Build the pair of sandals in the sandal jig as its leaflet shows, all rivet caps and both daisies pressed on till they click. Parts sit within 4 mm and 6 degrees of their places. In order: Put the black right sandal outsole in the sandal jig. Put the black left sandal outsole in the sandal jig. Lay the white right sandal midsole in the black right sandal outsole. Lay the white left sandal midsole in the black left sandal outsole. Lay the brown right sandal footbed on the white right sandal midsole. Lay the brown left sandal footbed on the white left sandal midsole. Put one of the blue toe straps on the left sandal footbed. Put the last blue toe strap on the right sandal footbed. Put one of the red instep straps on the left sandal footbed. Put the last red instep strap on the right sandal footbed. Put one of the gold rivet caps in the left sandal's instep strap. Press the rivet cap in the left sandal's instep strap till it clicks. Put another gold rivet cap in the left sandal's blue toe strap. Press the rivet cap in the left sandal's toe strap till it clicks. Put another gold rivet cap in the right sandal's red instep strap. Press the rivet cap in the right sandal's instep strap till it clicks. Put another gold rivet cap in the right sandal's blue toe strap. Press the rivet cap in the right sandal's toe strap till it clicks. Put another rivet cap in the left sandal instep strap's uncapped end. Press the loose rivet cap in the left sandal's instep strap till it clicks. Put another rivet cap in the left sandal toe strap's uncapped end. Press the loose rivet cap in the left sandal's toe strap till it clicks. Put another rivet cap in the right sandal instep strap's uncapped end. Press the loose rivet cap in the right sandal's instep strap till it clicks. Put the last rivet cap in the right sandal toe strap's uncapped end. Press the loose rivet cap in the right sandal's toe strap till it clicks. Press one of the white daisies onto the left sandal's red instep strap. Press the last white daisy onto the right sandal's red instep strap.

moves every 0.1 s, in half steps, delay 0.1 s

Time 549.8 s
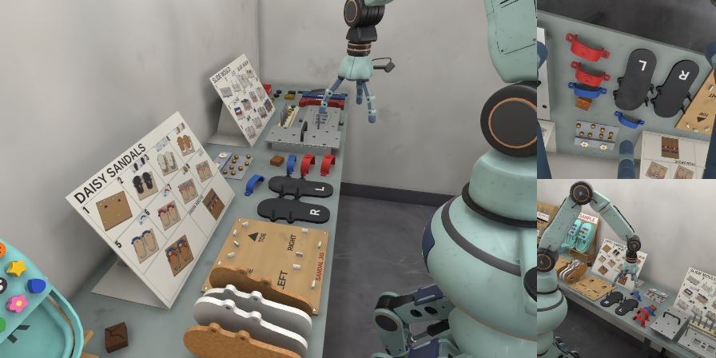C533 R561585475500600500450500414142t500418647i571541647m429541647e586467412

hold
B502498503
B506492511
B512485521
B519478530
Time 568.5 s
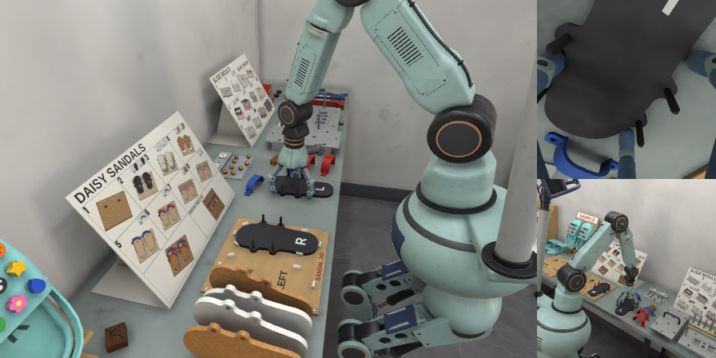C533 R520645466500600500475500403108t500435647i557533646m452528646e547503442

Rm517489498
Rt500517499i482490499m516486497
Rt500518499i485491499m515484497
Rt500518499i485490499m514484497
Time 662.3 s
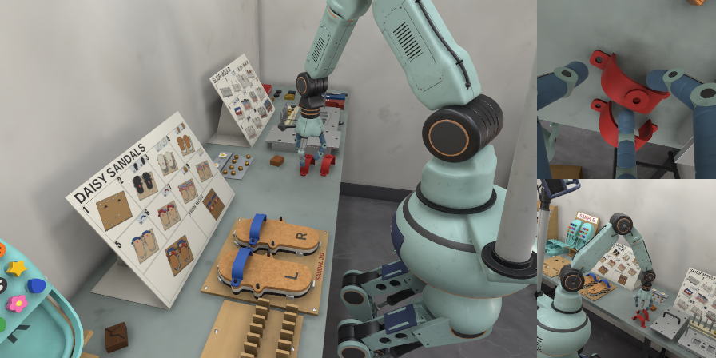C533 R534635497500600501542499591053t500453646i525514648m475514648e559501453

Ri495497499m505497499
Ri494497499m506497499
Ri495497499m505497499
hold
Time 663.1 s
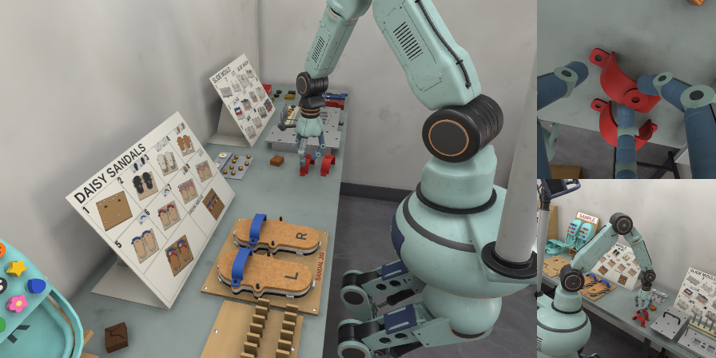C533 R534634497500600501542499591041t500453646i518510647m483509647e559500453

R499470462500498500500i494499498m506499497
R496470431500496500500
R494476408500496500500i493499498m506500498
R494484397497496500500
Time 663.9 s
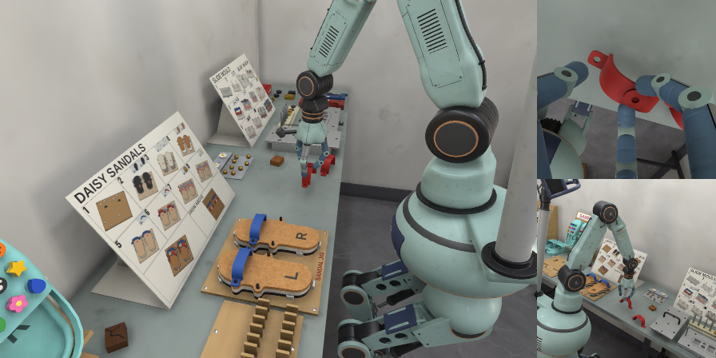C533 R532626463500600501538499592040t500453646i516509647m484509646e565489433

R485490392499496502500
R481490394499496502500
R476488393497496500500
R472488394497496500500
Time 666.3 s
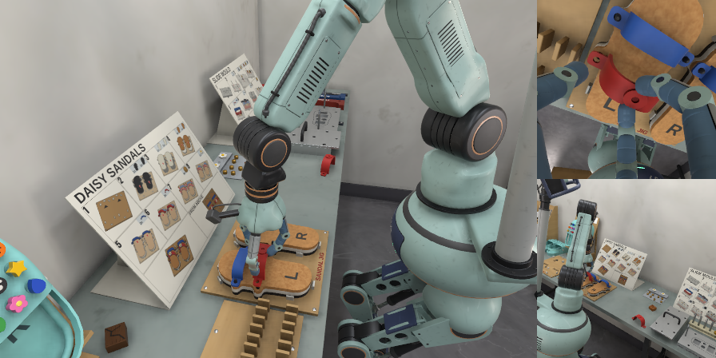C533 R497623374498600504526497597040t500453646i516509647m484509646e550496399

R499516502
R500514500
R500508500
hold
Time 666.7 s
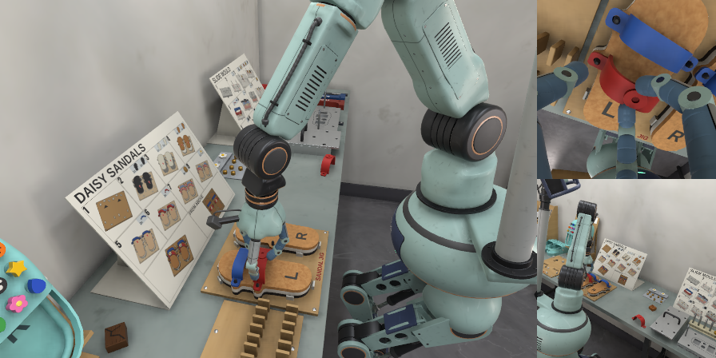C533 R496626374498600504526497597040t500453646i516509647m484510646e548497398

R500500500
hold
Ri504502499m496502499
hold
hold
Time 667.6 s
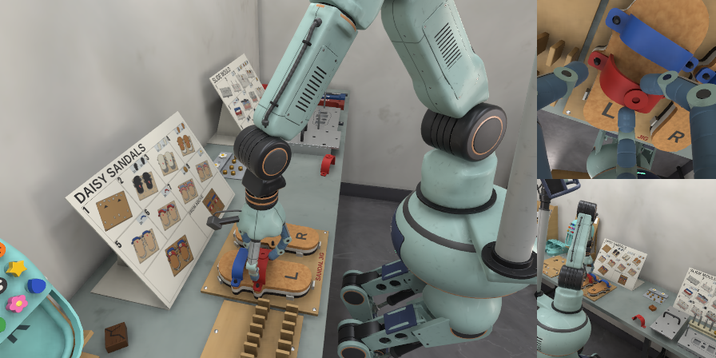C533 R496627374498600504526497597048t500453646i521512645m479512645e548498398

Ri506504501m493504501
Ri505503500m494504500
Ri505503500m496502500
hold
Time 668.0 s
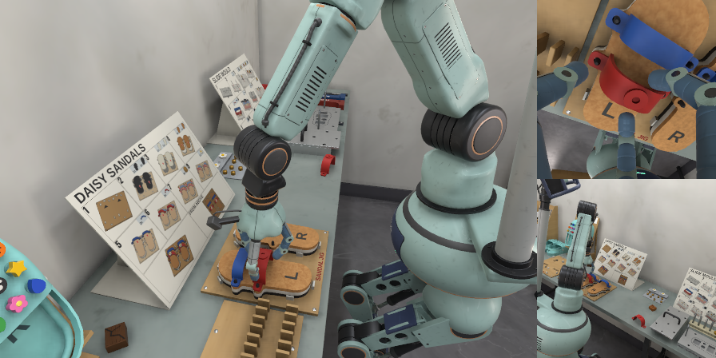C533 R496627374498600504526497597059t500453646i528516647m471517646e548498398

hold
hold
R502480504
R507460514
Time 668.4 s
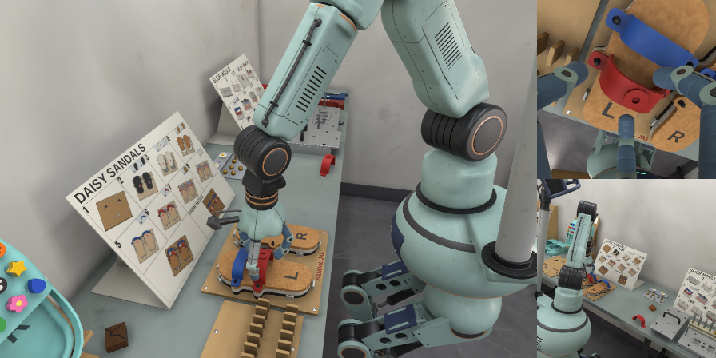C533 R497626374498600504526497597063t500453646i531518647m469518646e548498398

R521466547500502500500
R536480581500504500500
R541492596498506499500
R541500596
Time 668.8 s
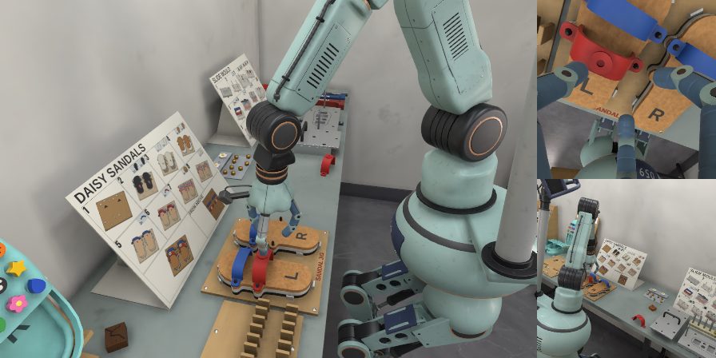C533 R502620386497600503528498596063t500453646i531518647m469518646e555492404

R542502599501504498500
R542502599501506498500
R543502597501506498500
R543504597501504498500
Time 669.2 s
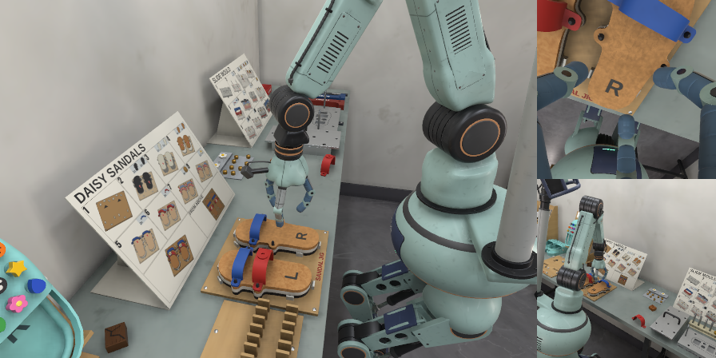C533 R512620408498600502532498595063t500453646i531518647m469518646e563487413

R543504600501504498500
R543504600501504498500
R542502599501504498500
R542502599501506498500
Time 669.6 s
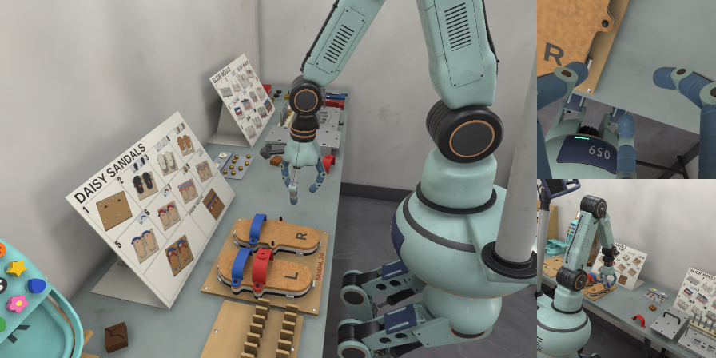C533 R522621429499600502535499594063t500453646i531518647m469518646e569485418

R543504600501506498500
R543504603501504498500
R543502600501504498500
R543502600501504498500
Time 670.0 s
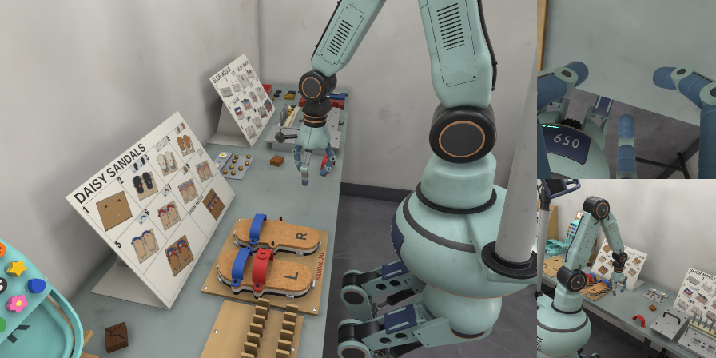C533 R532621451499600501538500592063t500453646i531518647m469518646e571485424

R543504600501504498500
R542504602501506498500
R542504602501506498500
R543506600501504498500
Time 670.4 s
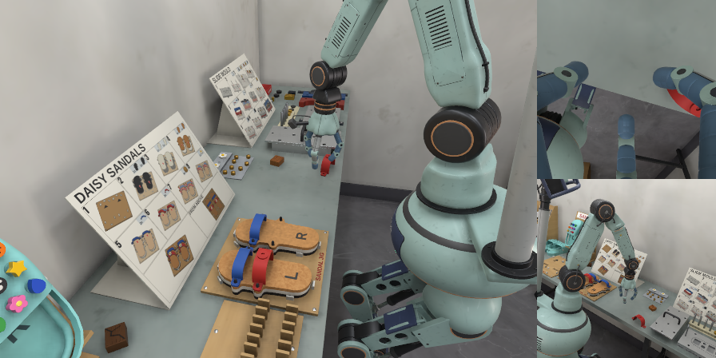C533 R541622473499600500542501591063t500453646i531518647m469518646e571486432

R542508599503504497500
R540512592503504497500
R529524567501504498500
R516530540
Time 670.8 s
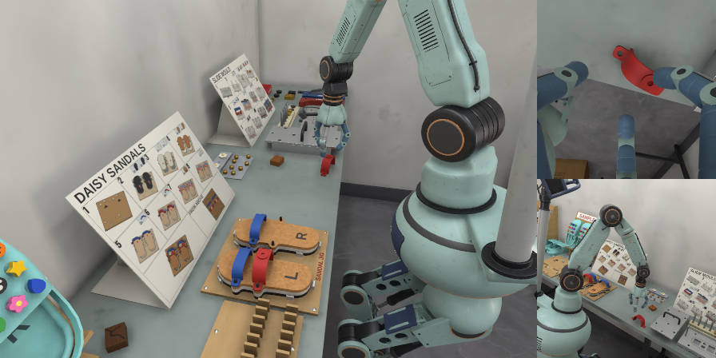C533 R551624493499600500545500589063t500453646i531518647m469518646e570490443

R506520521
hold
hold
hold
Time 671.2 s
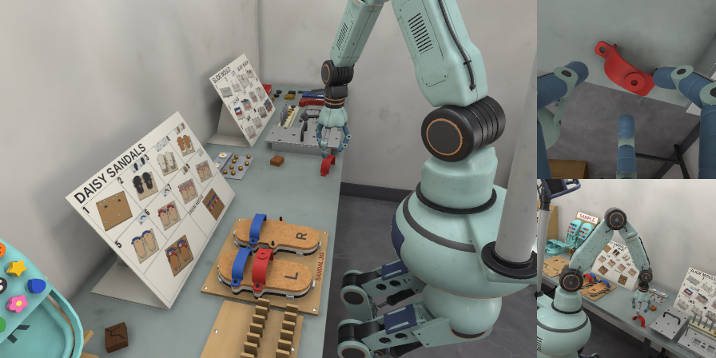C533 R552627496500600500545500589063t500453646i531518647m469518646e569493449

R497516500
R497532500
R499532502
R500524500
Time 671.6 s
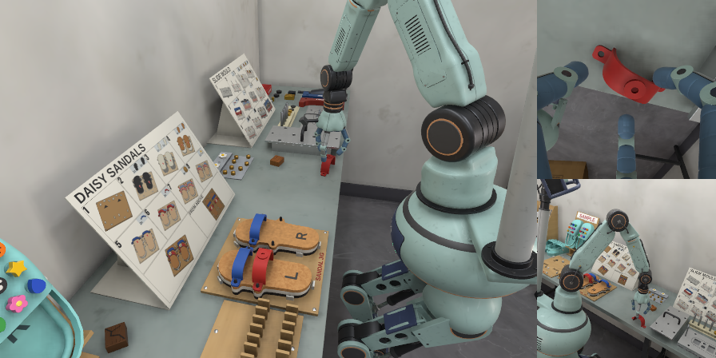C533 R552632496500600500545500589063t500453646i531518647m469518646e567495451

R500518500
R500516500
hold
R500502500
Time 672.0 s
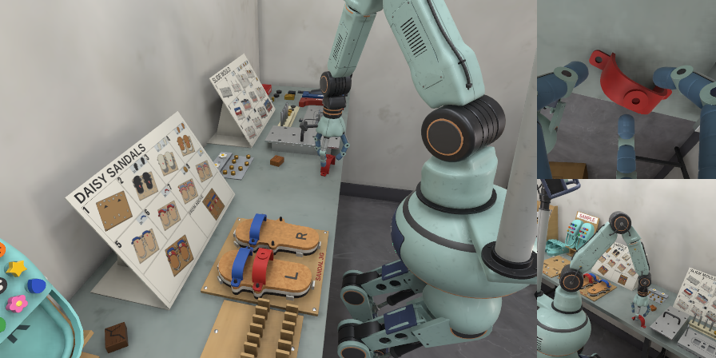C533 R552636496500600500545500589063t500453646i531518647m469518646e565497454

hold
hold
Ri495497500m504498501
Ri497498501
Ri497498501
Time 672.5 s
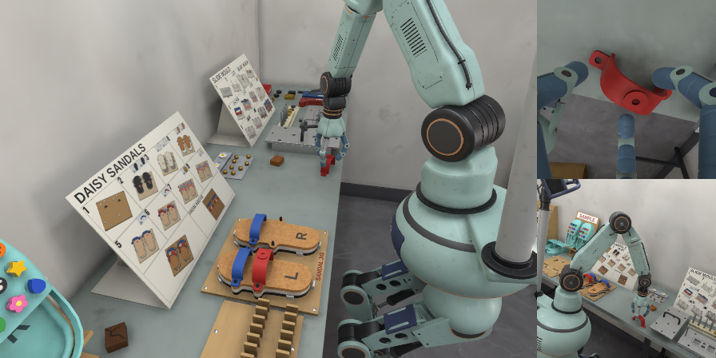C533 R552636496500600501545500589060t500453646i529517647m470517647e565498455

Ri497498501m504498501
Ri496498501m504498501
Ri495497500m504498500
Ri495497500m505497500
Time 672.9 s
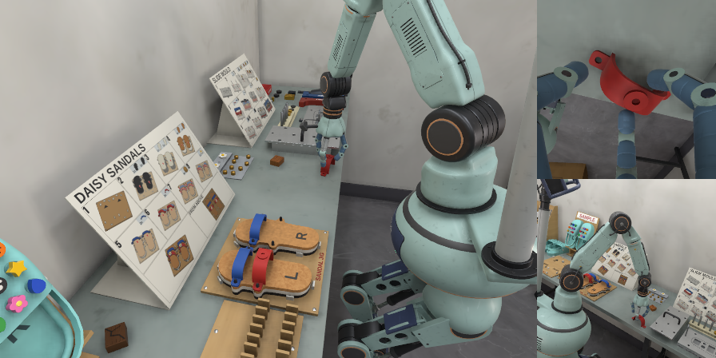C533 R552636496500600501545500589054t500453646i526515648m475515648e565498455

Ri494497499m505497499
Ri494497499m505497499
Ri495497499m505497499
hold
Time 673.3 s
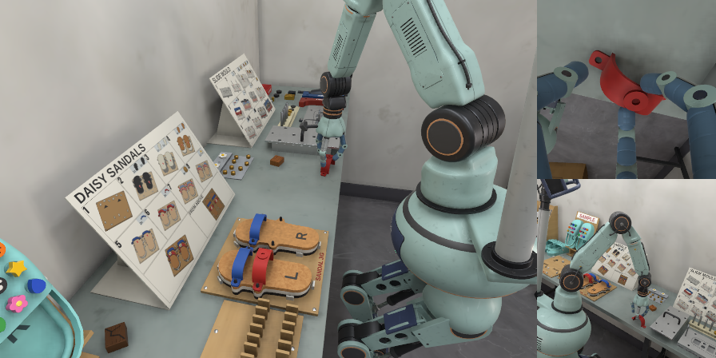C533 R552636496500600501545500589045t500453646i519511647m480511647e565498455

hold
R500486500i497499499m503498499
R497474495i496498499m505498499
R485468469500498500500i495498498m506498499
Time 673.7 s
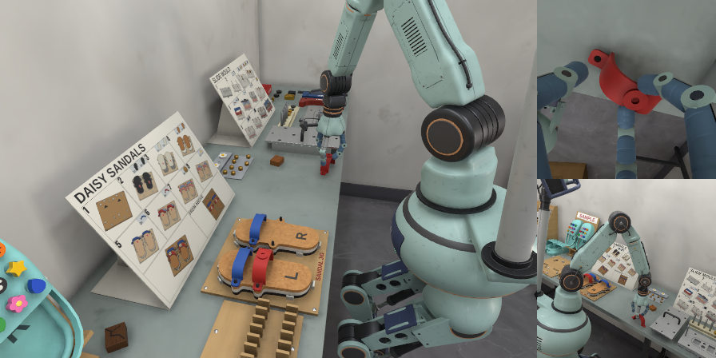C533 R552634496500600501545500589042t500453646i518510647m482510647e566497454

R471470441498496499500i494498498
R462474422500494500500m506499499
R456480410500494500500i493499498m506500498
R456484407499494502500
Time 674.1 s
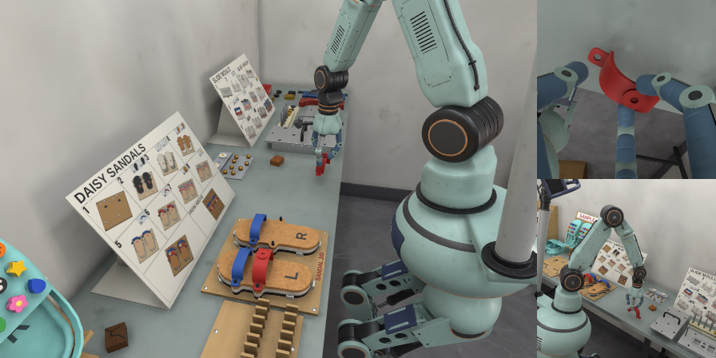C533 R545628483500600501542499591040t500453646i517509647m483509647e567492443

R455488408497494500500
R453488407497494500500
R453486404499494502500
R455486406499494502500
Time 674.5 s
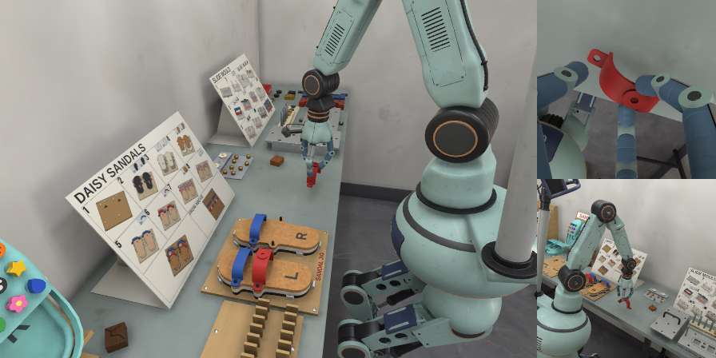C533 R534625462500600501538499593040t500453646i516509647m484509647e567488432

R453488407497492500500
R453488407497492500500
R453486404497494500500
R453486407499494502500
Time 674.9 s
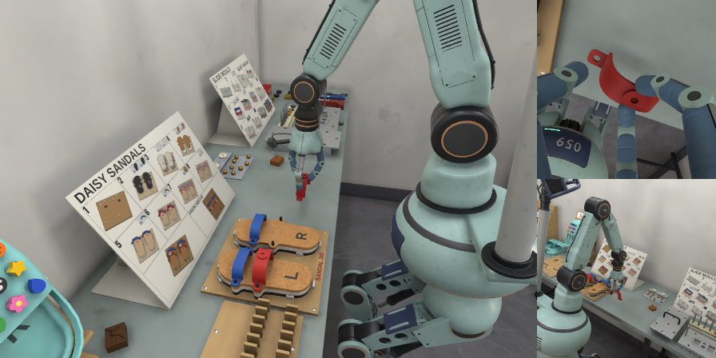C533 R524622442501600501533499594039t500453646i516509647m484509647e568486424

R453486404499494502500
R452488406497494500500
R452490406497494500500
R453492407497494500500
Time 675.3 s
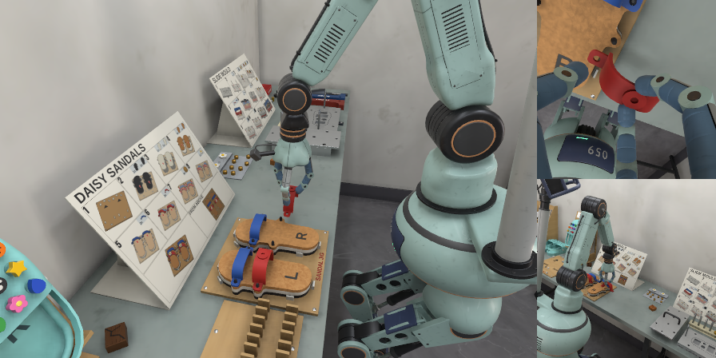C533 R514619421500600502528498596039t500453646i516509647m484509647e566486418

R458498414497494500500
R468514439
R482526463497498500500
R492518485
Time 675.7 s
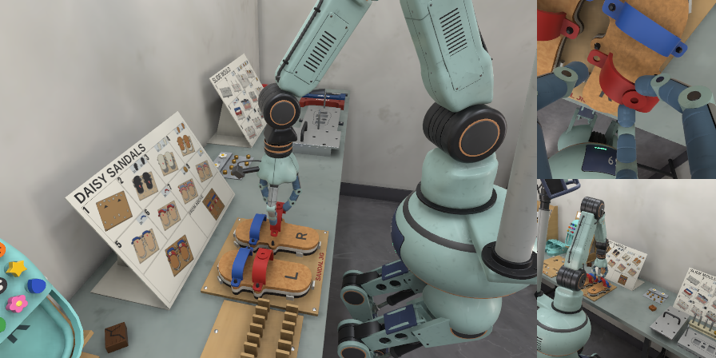C533 R506620406501600501525499597039t500453646i516509647m484509647e560489413

hold
R500500500499500502500
hold
R500502500
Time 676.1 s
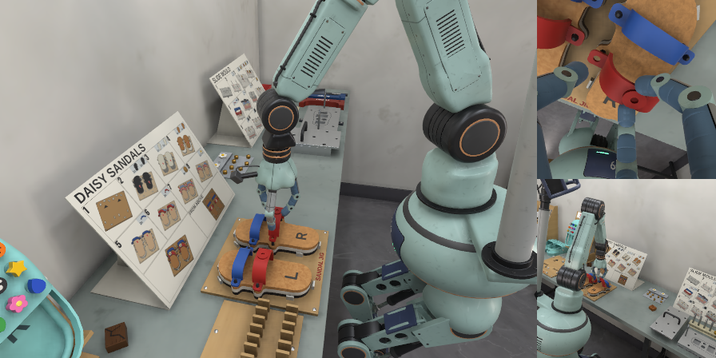C533 R505622405500600500525500597039t500453646i516509647m484509647e558490412

R497508503501502498500
R498512506501504496500
R497514503
R500514500
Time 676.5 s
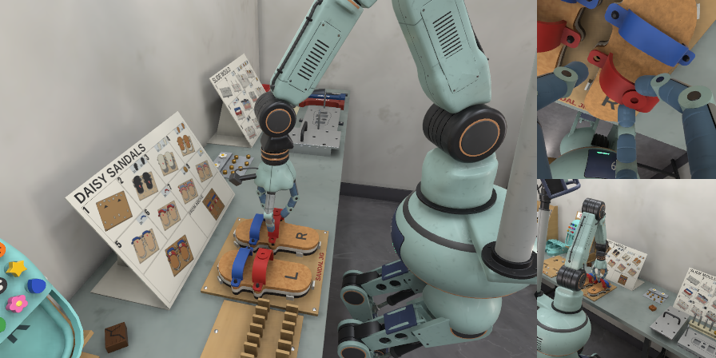C533 R505623405502600501526499596039t500453646i516509647m484509647e556491412

R500516500
R500514500
R500510500
hold
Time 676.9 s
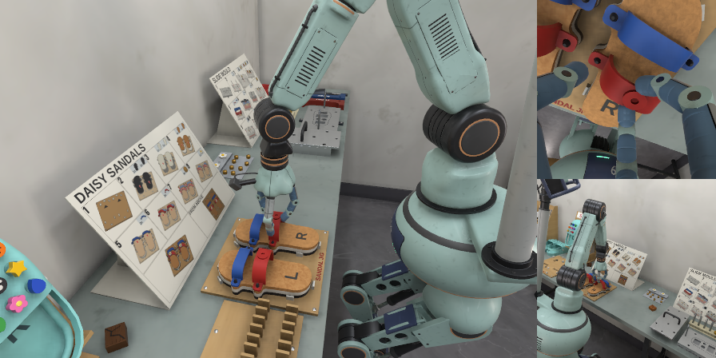C533 R505627405502600501526499596039t500453646i516509647m484509647e553493412

hold
Ri504502499m496502499
hold
hold
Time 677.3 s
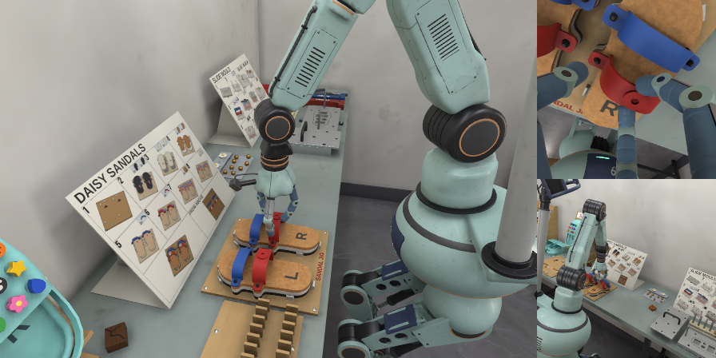C533 R505627405502600501526499596041t500453646i517509646m483510646e553493412

Ri504502499m496502499
Ri505503500m495503500
Ri505504500m495503500
Ri506504501m494504501
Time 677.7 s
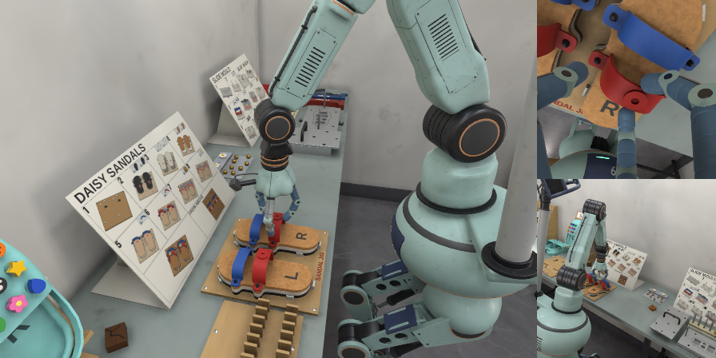C533 R505627405502600501526499596049t500453646i522512645m478513646e553493412

Ri506504501m494504501
Ri507504501m494504501
Rm495503500
hold
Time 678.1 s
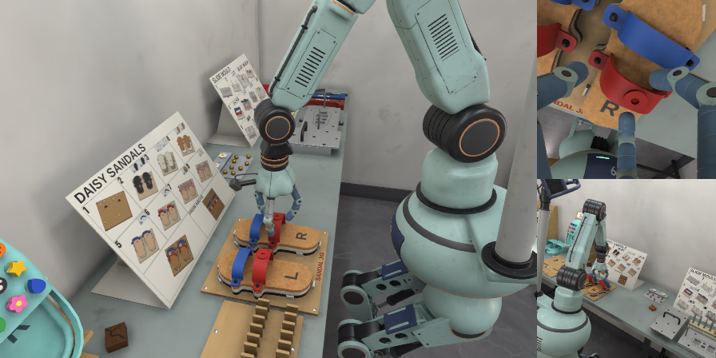C533 R505627405502600501526499596060t500453646i529517646m471517647e553493412

hold
R500478500m499500500
R500458506
R498458536501498498500
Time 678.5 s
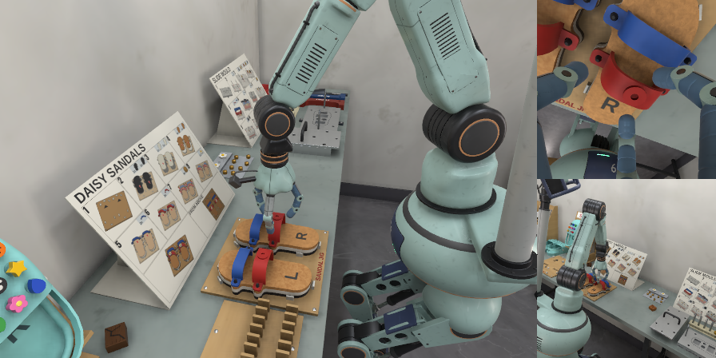C533 R505623405502600501526499596063t500453646i531518646m469518646e554492412

R495468570501496498500
R493482591501494498500
R489490604501494498500
R486496609503494497500
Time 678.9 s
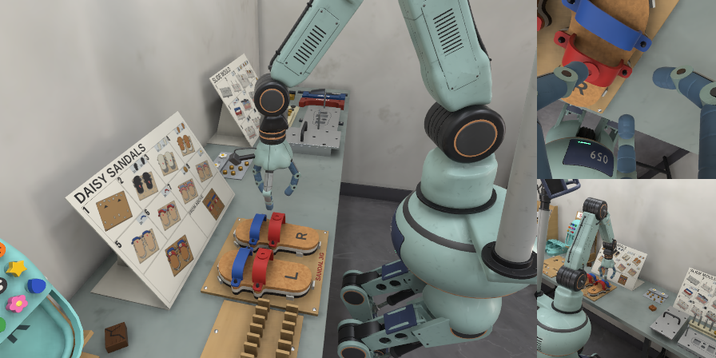C533 R504617421502600501523499597063t500453646i531518646m469518646e559489417

R481500605503496497500
R474500601503496497500
R464500603503494500500
R458500598503494500500
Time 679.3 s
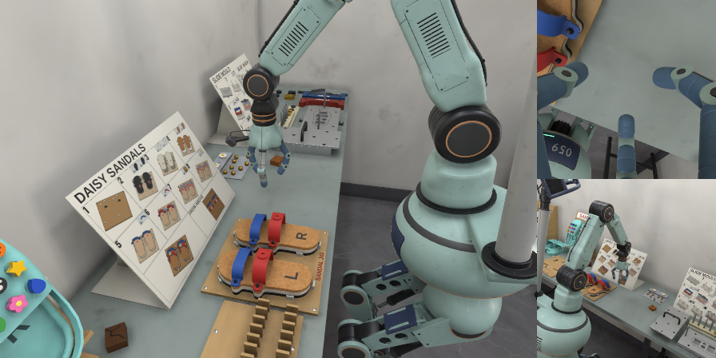C533 R499617444504600501519498598063t500453646i531518646m469518646e556492424

R453500594503496497500
R448500595503496497500
R445500592503496500500
R443502591503496500500
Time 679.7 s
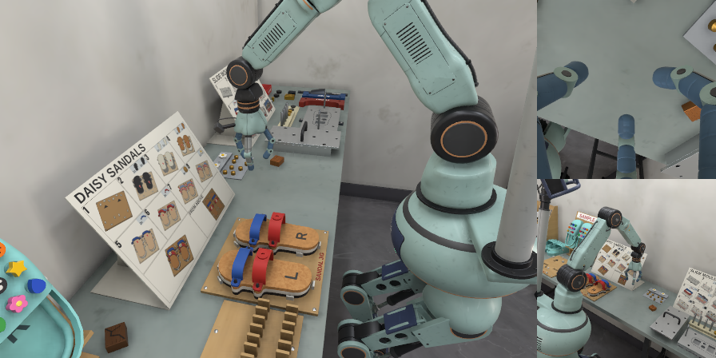C533 R489617466506600502516497599063t500453646i531518646m469518646e548499433

R443508588503496500500
R444526581503496500500
R452544572502496501500
R466562552502496501500
